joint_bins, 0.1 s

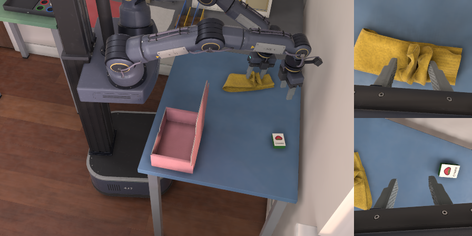R joints -2 68 -1 33 -20 78 -8, 690 -209 172, 3 0 -100, 22 -97 0, 54. L joints -22 85 -20 39 6 71 117, 606 3 39, -16 -3 -99, 97 18 -16, 54. Torso joints 558. Base. Camera 314 -1235 1257, -3 63 -78, 100 5 0

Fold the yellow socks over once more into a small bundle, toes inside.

128 128 128 128 128 128 128 125 121 117 126 144 127 122 130 126 128 128 128 128
